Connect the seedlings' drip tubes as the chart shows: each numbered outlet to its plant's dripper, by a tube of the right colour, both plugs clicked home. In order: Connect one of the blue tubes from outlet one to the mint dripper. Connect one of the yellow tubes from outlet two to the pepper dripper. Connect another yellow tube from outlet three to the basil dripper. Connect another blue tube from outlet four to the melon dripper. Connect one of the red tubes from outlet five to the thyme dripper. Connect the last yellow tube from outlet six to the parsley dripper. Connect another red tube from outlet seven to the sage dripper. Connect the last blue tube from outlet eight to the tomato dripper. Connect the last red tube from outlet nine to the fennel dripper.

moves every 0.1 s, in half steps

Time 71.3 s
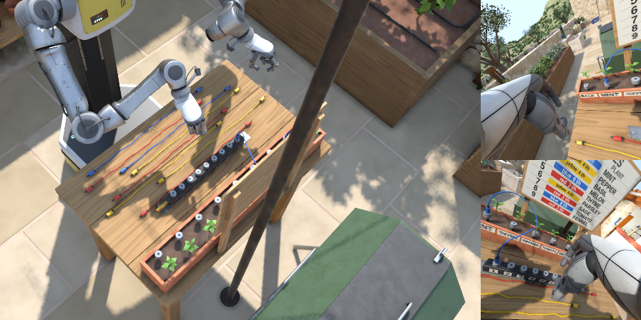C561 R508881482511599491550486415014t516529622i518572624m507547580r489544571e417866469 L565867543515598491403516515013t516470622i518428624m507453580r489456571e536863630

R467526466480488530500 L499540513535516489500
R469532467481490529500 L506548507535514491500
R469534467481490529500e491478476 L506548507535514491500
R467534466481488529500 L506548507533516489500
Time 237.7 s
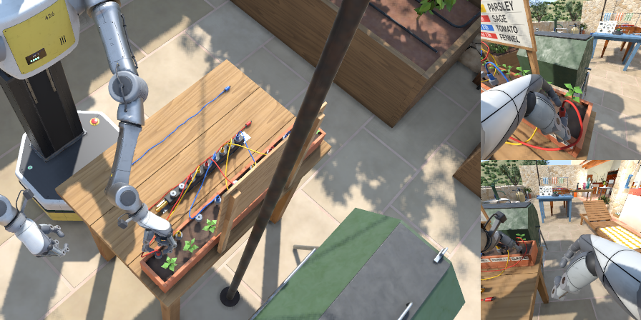C561 R413878374551582526546500411010t517532622i518570624m507547580r490544571e296801399 L484899374501583444400499496014t516471622i518428624m507453581r489457571e452833488

Lm499499499
L499494506
hold
hold
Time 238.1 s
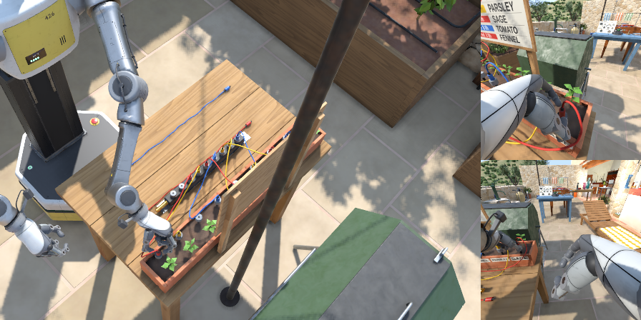C561 R413878374551582526546500411010t517532622i518570624m507547580r490544571e296801399 L484898374501583444400499496014t516471622i518428624m506453580r489457571e452833488

L499496508m501500500
hold
L499494508
L500492511
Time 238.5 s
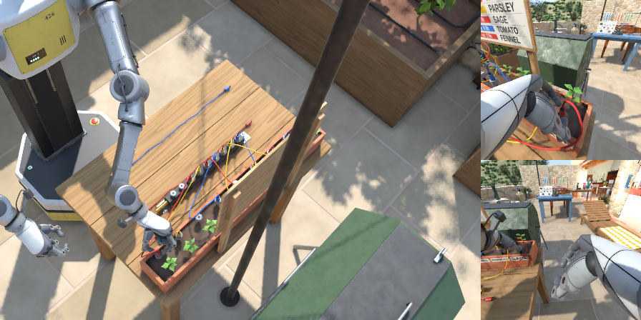C561 R413878374551582526546500411010t517532622i518570624m507547580r490544571e296801399 L483898374501583444400499496014t516471622i518428624m507453580r489457571e453832488

L500482515
L499468526
L500448539m499501501
L501428553e578436530
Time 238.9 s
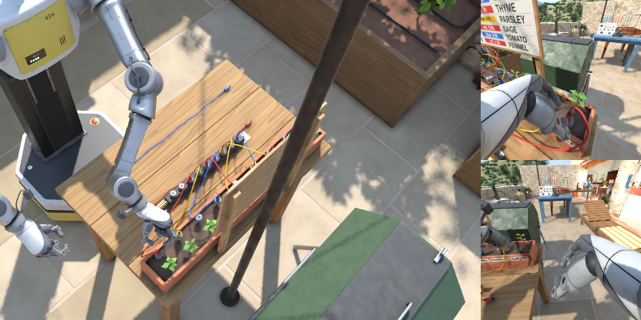C561 R413878373551582526546500411010t517532622i518570624m507547580r490544571e296801399 L483889380502583444400499496014t516471622i518428624m507453580r489457571e464826492

L499416561502500501500e576428536
R499496506 L499412567e570430540
R500494515496498505500 L498422574507504499500e561432545
R503490528491498509500 L499440585513506495500m500499499e555440548
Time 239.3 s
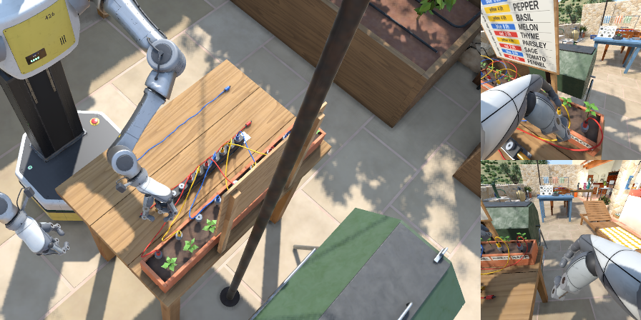C561 R413877375549584525547499412010t517532622i518570624m507547580r490544571e296801399 L483872395503584446400501497014t516471622i518428624m506454581r489457571e481809502

R507486543488496512500 L501460597518508495500e552448551
R507484553486494516500e513492495 L503474606523510493500e548452554
R510478557485494520500e526478492 L504478609524512491500e544454554
R509482559485494520500e533478489 L503484611525512489500e536456553
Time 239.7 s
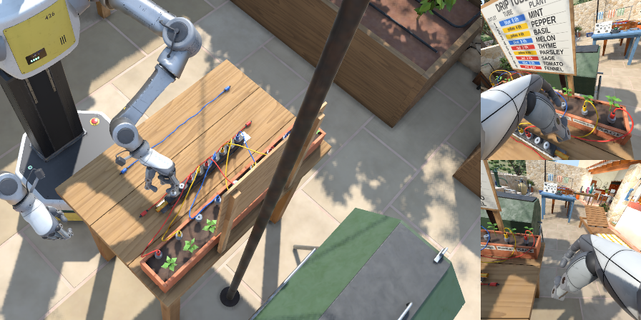C561 R415874386538591517550496414010t517532622i518570624m507547580r490544571e299797398 L484867418505591458400508505014t516471622i518428624m506453580r489457571e492799515

R510480557483494519500e536482488 L503484611526512490500e531452553
R507484558483494519500 L501486612526512492500e526456551
R507482558482494521500 L502484610526512492500e524458554
R509482559484494521500 L503484611526510490500e520460553
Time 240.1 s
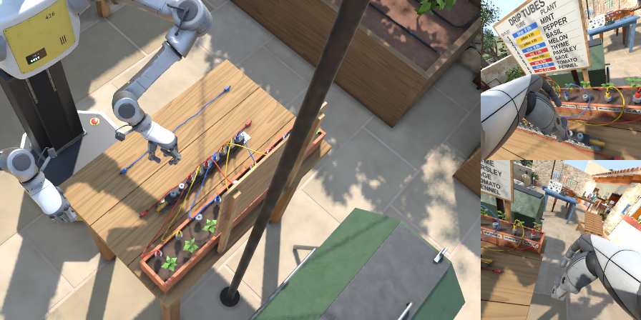C561 R416871397524597506555492417010t517532622i518570624m507547580r490544571e307794395 L484864442509596474402514516014t516471622i518428624m506453580r489457571e499788528

R510488557485492520500 L507490608526510490500e519464552
R513496554485492520500 L513500600526510490500e518472549
R517506551485494520500 L521512590524510491500e515484546
R518518547486496518500 L531524584524510491500e515494544
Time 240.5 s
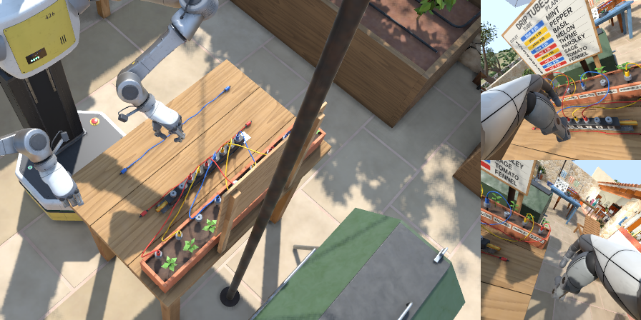C561 R418871408510599496560491420010t517532622i518570624m507547580r490544571e320794392 L488865463515598489405518526014t516471622i518428624m506453580r489457571e503782539

R521526546484494517500 L535532579524510491500e514500541
R522528545484494517500 L536534577522510490500e514504541
R520528544486494518500 L535532574522510490500e514508541
R520526544486494518500 L535532574521510492500e511508540
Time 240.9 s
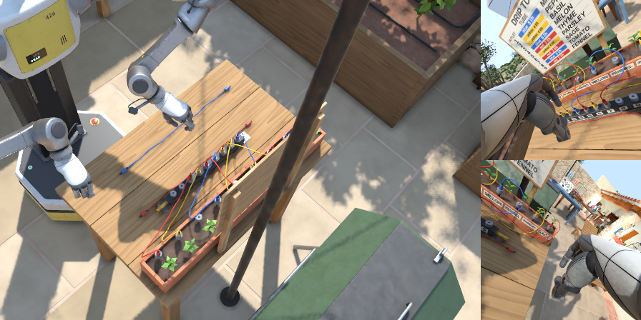C561 R422878417498599485565490424010t517532622i518570624m507547580r490544571e338800391 L496872480522597504409519537014t516471622i518428624m506453580r489457571e506783549

R519528546486494518500 L534534576521510492500e512508542
R522528545486496518500 L534534576522510490500e511510540
R520528544484496517500 L535534574522510490500e511510540
R520528544484494517500 L536534573519510491500e511526549
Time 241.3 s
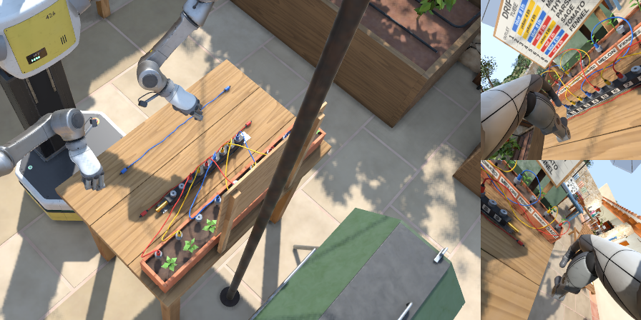C561 R426884426487595473569490428010t517532622i518570624m507547580r490544571e359805393 L504880496530594517414518547014t516471622i518428624m506453580r489457571e508785558

R520528544486494518500 L535534574519510491500e512540558
R517530545486494518500 L534534576522510490500e512552567
R517530545486494518500e588520539 L533534574522510490500e509554568
R520530544486494518500e593506548 L535534574520510489500e504546565
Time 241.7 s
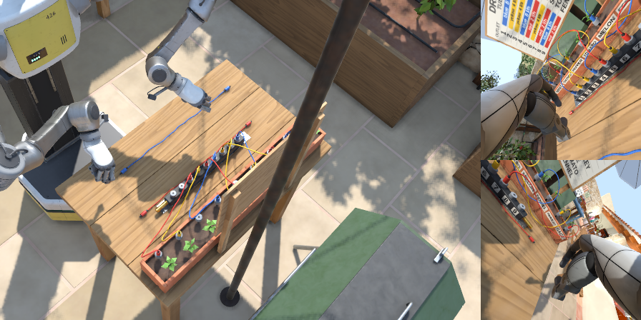C561 R430891435475589462573491432010t517532622i518570624m507547580r490544571e379811401 L512887513538588530419516556014t516471622i518428624m506453580r489457571e510795573

R519528541486496516500e594494555 L535534574519510491500e499538565
R518528543486496516500e591490560 L533534574519510491500e498534565
R518528543486494518500e588492568 L531534573520510489500e495540566
R519528541486494516500e582494571 L533534574520510489500e492532558
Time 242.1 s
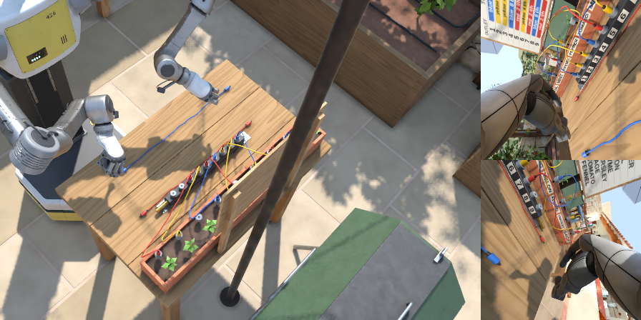C561 R434897443466581451577494436010t517532622i518570624m507547580r490544571e399809414 L520895530546579539425512565014t516471622i518428624m506453580r489457571e510803588

R517530540486494516500e576496575 L533536574519510491500e489530559
R515530540486494516500e573498583 L531534573519510491500e489524554
R516528542486494516500e563508580 L532534576520510489500e485526553
R516530542486494516500e549526572 L533534574520510489500
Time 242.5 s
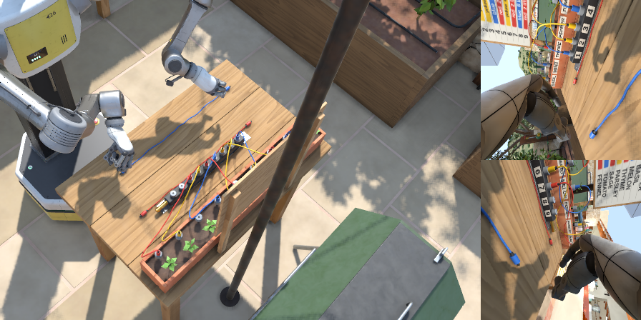C561 R438904452459570441580496440010t517532622i518570624m507547580r490544571e414809432 L529903546555569547430507572014t516471622i518428624m506453580r489457571e507808600

R517530540486494516500 L531534573519510491500e486516542
R515528540486496516500 L530532570519510491500e484516546
R511522533488496512500 L524526559517510492500
R508516526492496508500 L518518543511506494500
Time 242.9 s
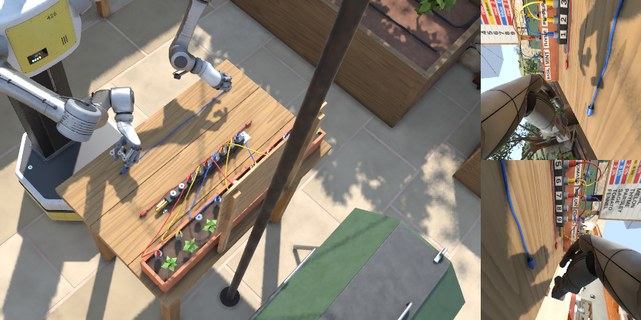C561 R441909459454560434582499442010t517532622i518570624m507547580r490544571e421817445 L535909560562560551436501577014t516471622i518428624m506453580r489457571e504812609

R503510512496498505500 L509510524506502496500
hold
L497498501
R497498501
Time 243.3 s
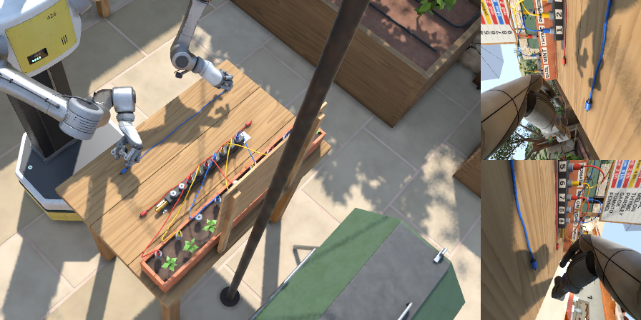C561 R442910460453557433582500443010t517532622i518570624m507547580r490544571e422819448 L536910563563557552437500577014t516471622i518428624m506453580r489457571e503812610

hold
hold
R498498499
R497498497 L497498497
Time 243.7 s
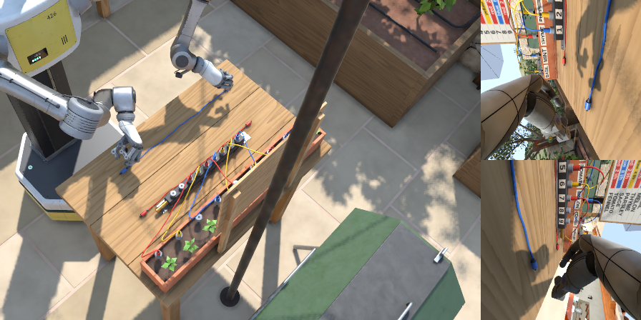C561 R442910461454557433582500443010t517532622i518570624m507547580r490544571e422819448 L536910563563557552436500577014t516471622i518428624m506453580r489457571e503812610

R495500496 L496498494
hold
hold
hold
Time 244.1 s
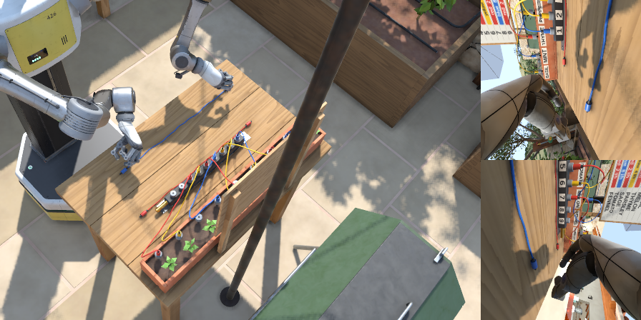C561 R442910460454558433582500443010t517532622i518570624m507547580r490544571e422819447 L536910562563557552436500577014t516471622i518428624m506453580r489457571e504812609

R498508499500498500500 L498508499t500499500i500501500
R501522498 L498520499t500495499i500505499m500500499r500500499
R502538496500496500500 L500536500t500498500i500501500m500500501r500499500
R502548496 L503548499t500496499i500503499m501500500
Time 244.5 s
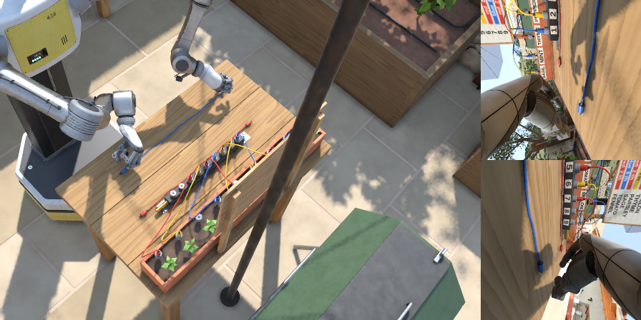C561 R442917459455557432583500445010t517532622i518570624m507547580r490544571e422823449 L537917562563557552436500577010t517468622i518430623m506453580r489456571e504816608

R501552498501496498500e491548505 L499550497t500501500i500500501m500500501r500500501
R501546498e483556495 L498544499
R496534498500498500500e483550495 L497534501i500499500
R496524498e486536496 L496522498
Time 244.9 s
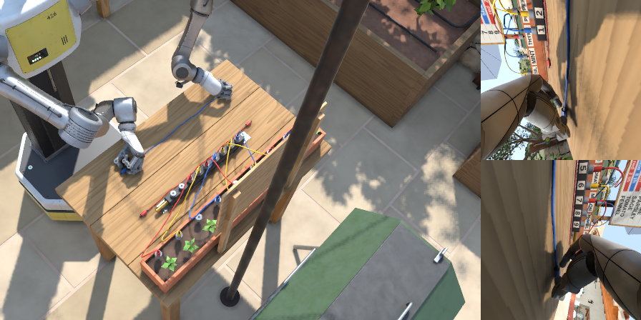C561 R443926459455557431584500446010t517532622i518570624m507547580r490544571e419834449 L537926562563557552436500577011t517468622i518430624m506453580r489457572e504824604

R498516499 L496512500
R498508499 L497508501
Ri500501500
R497504501
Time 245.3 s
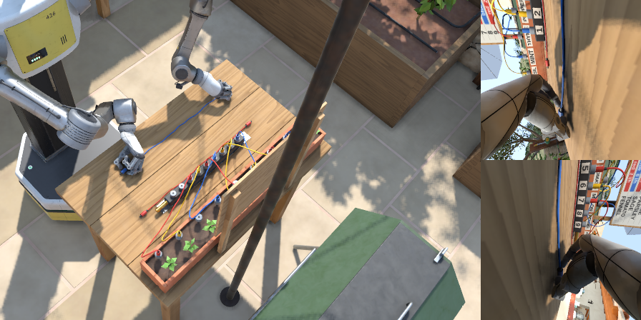C561 R443927459456557431584500446010t517532622i518570624m507547580r490544571e418836448 L537927562564557552436501577011t517468622i518430623m506453580r489457572e504825603

Lt500498500i500502500r500500499
Lt500495499i500505499m500500498r500500497
Rt500502500i500499500 Lt501491498i502509497m500500496
Rt501505500i501495500 Lt501482494i503518492r500500497
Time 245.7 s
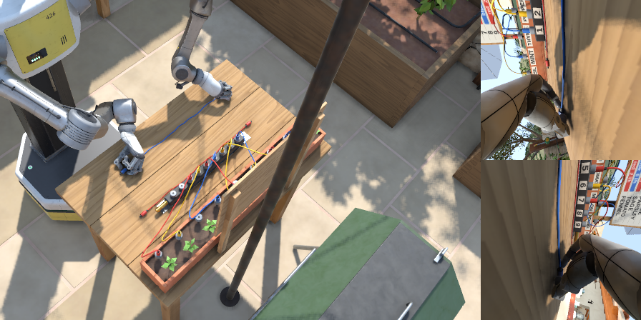C561 R443927459456557431584500446010t517532622i518570623m507547580r490544571e418836448 L537927562564557552436501577004t518463621i519434622m507453577r489457569e504825603

Lt502475489i505525486m500500497r500500497
Rt501505500 Lt502476490i504520489m500500497r500500497
Rt501505500i501494500 Lt502475490i504520490m500500497r500500497
Rt501505500 Lt503475489m500500497r500499497
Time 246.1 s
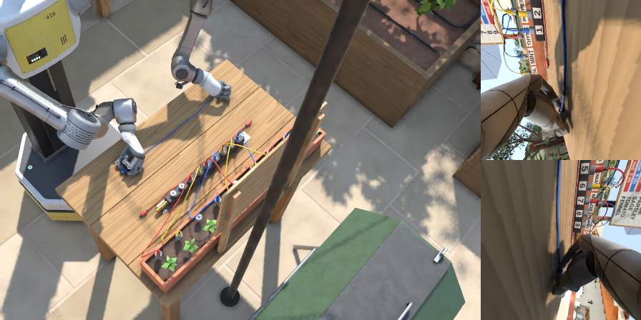C561 R443927459456557431584499446005t517536623i518568625m507547580r490544571e418836448 L537927562563557552436500577000t518462621i519438621m507453573r489456565e504825603

Rt501506499i501493499 Lt503474488i504521488m500500497r500499497
Rt501506500i501493499 Lt503474488m500500497r500499497
Rt501506500i501492499 Lt503474488m500500497r500499497
Rt500501499i501497498 Lt503474488m500499498
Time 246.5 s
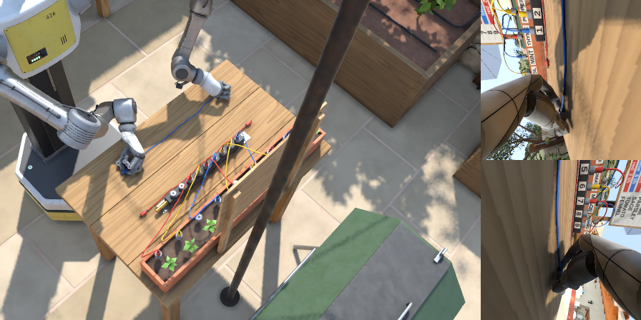C561 R443927459456557431584499446000t518540623i518567626m507547580r490544571e418836449 L537927562563557552436500577000t518462621i519438621m507453569r489455561e504825603

Rt501511495i503487493m500500499r500500499 Lt503474488m500499498r500499499
Rt502521490i505477486m500500497r500500497 Lt503474488m500499499r500499499
Rt503528485i506472482m500500496 Lt503474488
Rt503528486i505474484r500500497 Lt503474488
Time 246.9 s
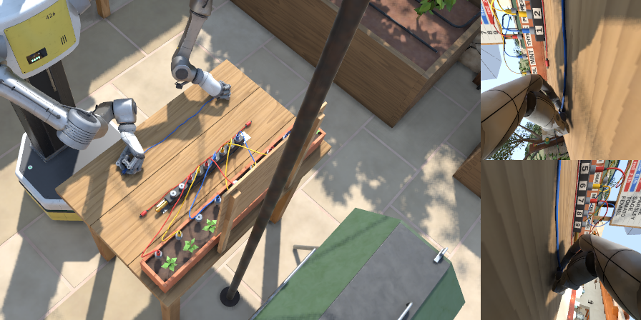C561 R443927459456557431584500446000t518540622i519564623m507547576r490544568e418836448 L537927562563557552436500577001t518462621i519438621m507452568r489454560e504825603

Rt503528486m500500497r500500497 Lt503474488
Rt503528486m500500497r500500497 Lt503474488
Rt503528486m500500497r500500497 Lt503474488
Rt503528486m500500497r500501497 Lt503474488
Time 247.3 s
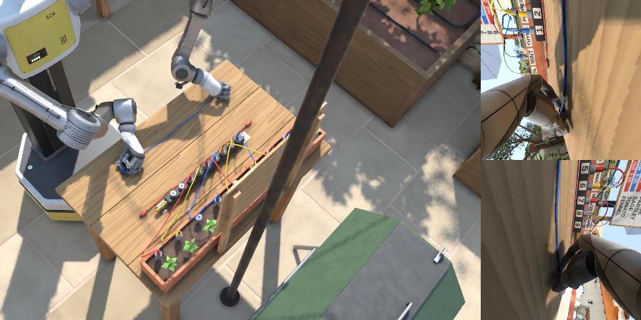C561 R443927459456557431584500446000t518541622i519564623m507547573r490544564e418836448 L537927562563557552436500577001t518462621i519438621m507452568r489454560e504825603

Rt503528486m500500497r500501497 L498502499t503474487i504521488
R497498501t503527486m500500497 L498496499t503474487
R497490501t503528486m500501497r499501498 L498490499t503474487
R497480501t504528485 L496478498t503474487e503484499
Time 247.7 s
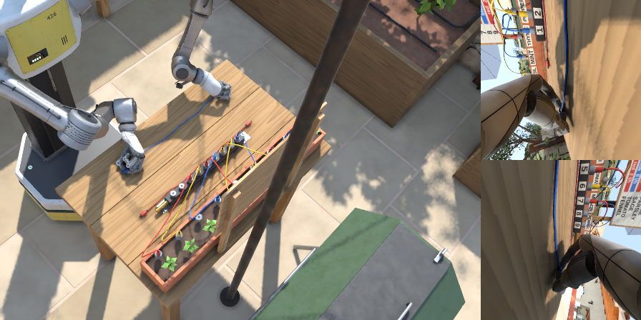C561 R443926459456557431584500446000t518541622i519564623m507548569r489545561e418835448 L537926562563557552436500577000t518461622i519438622m507452568r489454560e504825604

R499470502t503523488i504479488m500501498r500501498 L495468498t502479490i503517491m500499499r500499500
R498466504t502518492i502483492m500501498r500501498 L493462497t502485493i502512494m500499498r500499499
R498468504t502513494i502488495 L495466498t501489496i501508497
R499478502t502513494r500501500 L496480498t501489496
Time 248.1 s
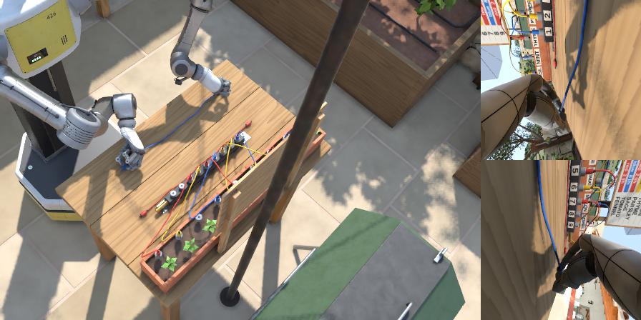C561 R443919460456558431584500446000t518541622i519564623m507549567r489546559e419831446 L536919561563557552437500577001t518461622i519437622m507451566r489453559e505820605

Rt502513494 L498492499t501489496m500500501
hold
hold
hold
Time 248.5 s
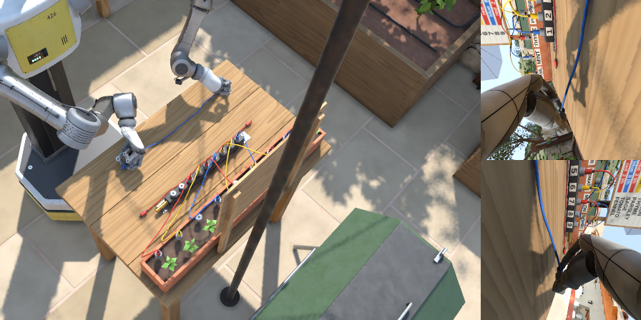C561 R444919460456557431584500446000t518541622i519564623m507549567r489547560e419831446 L536919561563557552436500577001t518461622i519437622m507451567r489453559e504819606

hold
R500490496502502495500 L500490496495498502500
R505480489507504490500 L503478488489496504500
R508466477514506484500 L506464476483492508500
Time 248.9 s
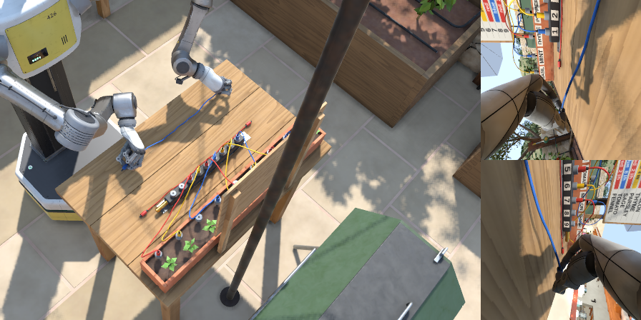C561 R445916459457562434583498445000t518541622i519564623m507549567r489547560e418829444 L537916559561562550435503576001t518461622i519437622m507451567r489453559e504817607

R511454470516510479500 L509454469475488511500
R513446466518512475500t502515493i502487494m500500501e476448441 L512446464470486513500e494456513
R515446465520512474500t502515494i502488495e476434446 L514442463468484514500e497454516
R515444465521512472500t502514494e477424453 L514442464468484514500e494458519
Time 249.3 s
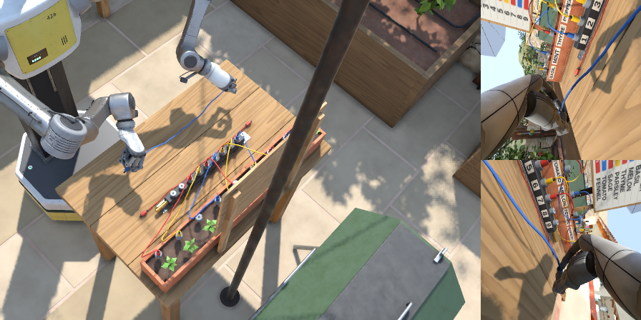C561 R449906451466578448577492437000t518541622i519564624m507549567r489547560e413818431 L540906551548578541426512566001t518461622i519437622m507451567r489453559e503808610

R515444465521512472500t502514494e467436450 L514442464469486515500e491462516
R514444464520512474500t502514494e458452446 L514442464469486515500
R513444462520512474500t502514494 L514444463468484514500
R514446463519512471500t502514494 L513444462468484514500
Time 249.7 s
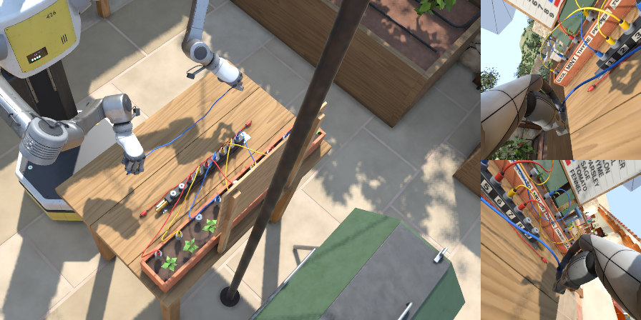C561 R453894444479591464569487429000t518541622i519564624m507549568r489547560e404805419 L543894542535590525417517553001t518461622i519437622m507451567r489453559e501800614

R514448464519512471500t502515493i502487494 L513444462468486512500t501488495i501510496r500500501
R515448461521512472500t502514494i502488495 L518444460468486512500t501489495i501508496
R518452460521510472500t502515493i502487495 L523448453469484515500t502488495i502510496
R523462453520510474500t502514494i502488496 L529452439469484515500t501489495i501508496
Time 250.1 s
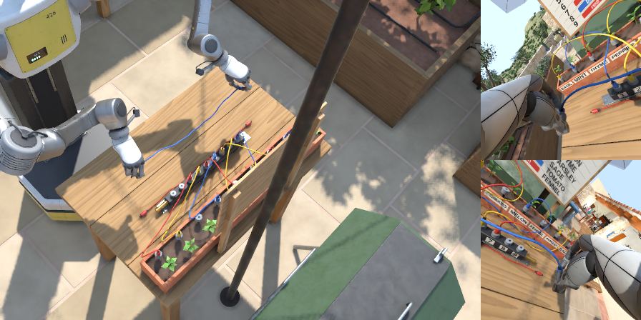C561 R458884437496598480559486421000t518541622i518565624m507549568r489547560e391801408 L547883532523597507410518539001t518461622i519437622m507451567r489453560e500795616

R526470446520512474500t502515493i502487494 L537456427468486514500t502488495i502510496
R530472443519512471500t503518491i503484492 L543460418468486512500t502488495
R531474444519512471500t503521490i504481490 L544460415468484512500t502485493i503512494e521504448
R530476443521512472500t503523488i504479489 L544460415468484512500t502483492i503515492e521506442
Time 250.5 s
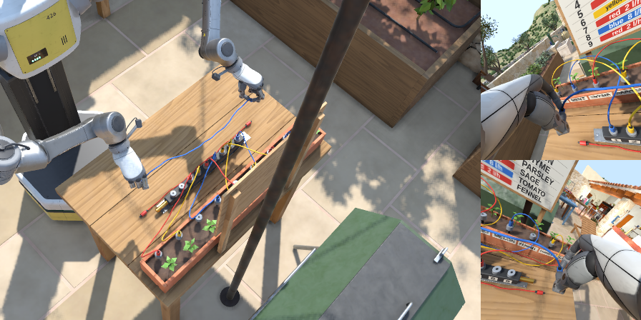C561 R466878425515599494549488414000t518541622i518564624m507549568r489547560e379802401 L557875513513598485404516523001t518461621i521437622m507451567r489453560e504795608

R530476441521512472500t504526486i505477487 L544460415468484512500t502480490i502518490e520508445
R530476441520512470500t504528484i505475485 L544460415468484512500t503478489i502520489
R532480447519512471500t504528485 L542464416468486512500t503476487i500522486
R531488459518510473500t504528485 L532472413471486511500t503476488
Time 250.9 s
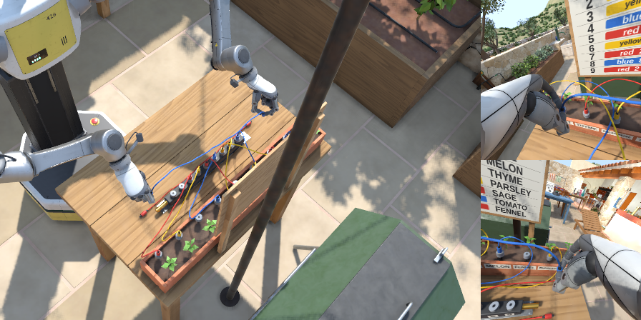C561 R475874413534594507539493408000t518542622i519564624m507549568r489547560e370805397 L567867493505593463401509509000t518461621i520437622m507451567r489453560e507797596

R533500480515508476500t504528485 L518484414476486509500t503475487i503522487
R533520510513508482500t504528484e516540507 L492502414482490507500t504475488e514530434
R535538540508506486500t504528484e537548516 L468520414485494504500t504475487e514536430
R534550561507504490500t504528484e546560525 L453532414488494501500t504475487e509544430
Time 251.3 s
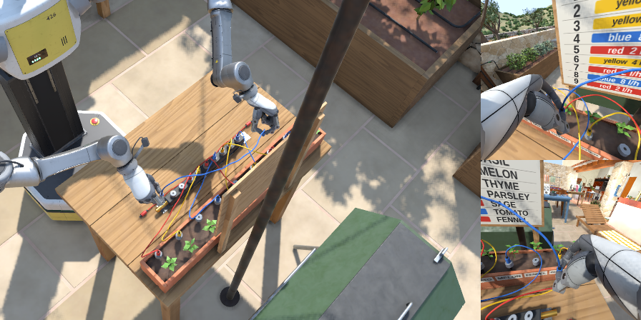C561 R483879418546588513534497406000t518542622i519564624m507549568r489547560e372813398 L564869473503588452400504502000t518461622i520437622m507451567r489453560e510803583

R535554570506504492500t504525486i504477487e550564531 L446538415490494502500t503478489i503520489e506550428
R535556570506504492500t503521489i503481490m500500499e550564535 L444540414490496502500t503478489i503519489e500550426
R534556567504502491500t503515492i502487494r500501499e548564539 L444538414492496503500t503481491i502516491
R534554567504502491500t503514493i502489495e545562542 L445538417492496503500t502486494i501511495m500500499r500500499
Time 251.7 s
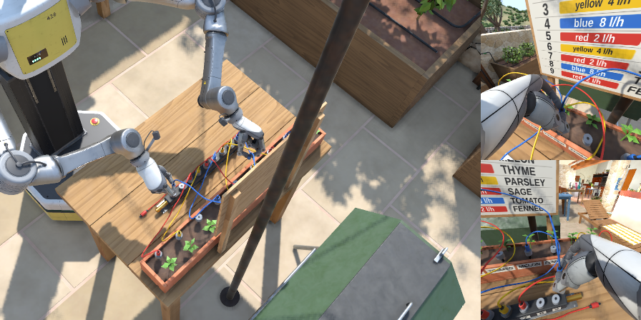C561 R492892433551585516531499405000t518541622i519564624m507549567r489547559e382827405 L553878454502584446400501498001t518461622i519437622m507451567r489453560e511812568

R531554564506504492500t503517492i503486494e541562545 L450538421492496503500t502490495i501508496
R523552552505502493500t503516493i502487494r500499500e534556541 L458540438493496501500t503487494i502511495
R515550535502502495500t503516492i502485493r500499501e516558533 L468542458496498500500t502489495i501508496m500500501
R507546518t503519491i502483492m500500501 L481544478i501508497r500500501
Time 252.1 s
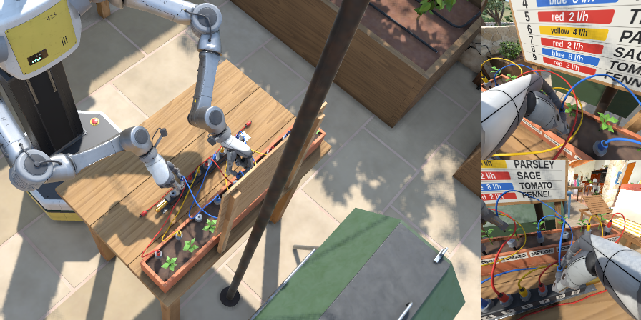C561 R497903443555582517529500404000t518541622i518565624m507549567r489547560e389839413 L546888441502582443400499496001t518461621i519437622m507451567r489453559e508822556

R499542506t503516492i503486493 L492540492
R497532503t501513495 L496528498498500499500
R496520500t501513495e493528510 L497518501t501488496i502511495
Rt501513495e494522508 L497506501t501488496
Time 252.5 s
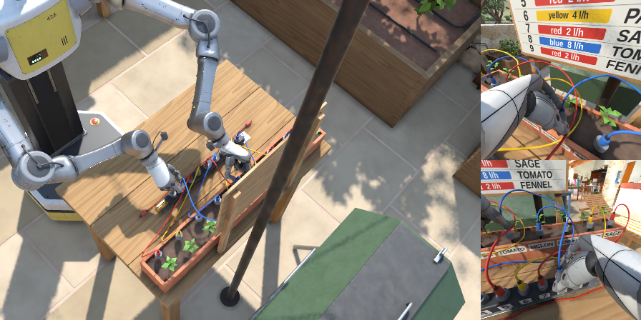C561 R497910443555582517529500404000t518541622i520565624m507549568r489547560e388846416 L546894441502582443400500496001t518461622i519437622m507451567r489453560e507827554

Rt501513494 Lt501488496
Rt501513494 Lt501488495i502511495
Rt501513494 Lt501488495
Rt501513495 L497498501t501488495
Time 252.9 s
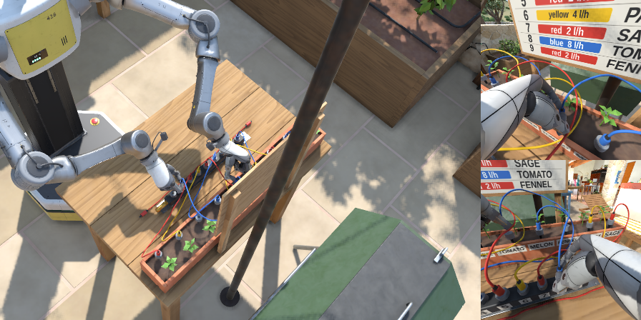C561 R497910443555582517529500404000t518541622i520564624m507549568r489547560e387847417 L546894441502582442400500496001t518461622i519437622m507451567r489453560e507828554

R498498499t501513495 Lt501488495
R498502499499500502500t501513495 L497500501t501488495
R499506502t501513494 L497504503t501488495
R499508502499500502500t501513494 L497506503t501488495
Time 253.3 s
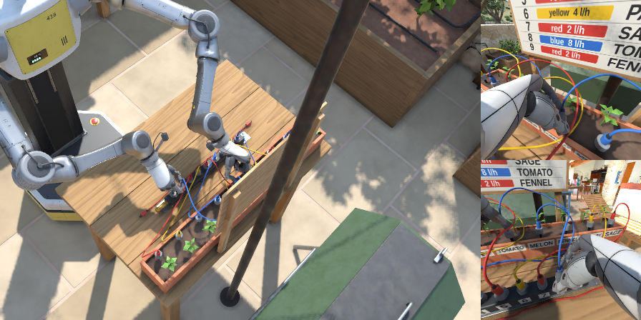C561 R498911443554582517529500404000t518541622i520564624m507549568r489547560e388848417 L546895441502582443400500496001t518461622i519437622m507451567r489453560e507828554

R497508501t501513495 L497506501t501488495
R496506500t501513495 L498506499t501488495
R496508498t502516494i502483492 L496506500t501488495
R498508499t502519492i502481490 L498506499t501485495i502514494
